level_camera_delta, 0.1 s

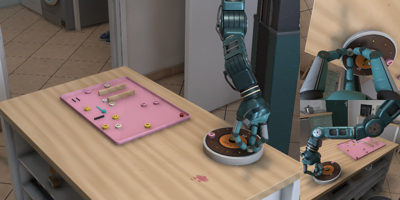R 291 807 1296, 0 100 0, -61 0 79, 22, tips 0 -19 152, 17 10 152, -17 10 152. Base. Camera 860, -1 45 89, 100 2 0

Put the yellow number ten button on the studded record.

R491474504500503500512t500492500i507503500m494503500 B500500500
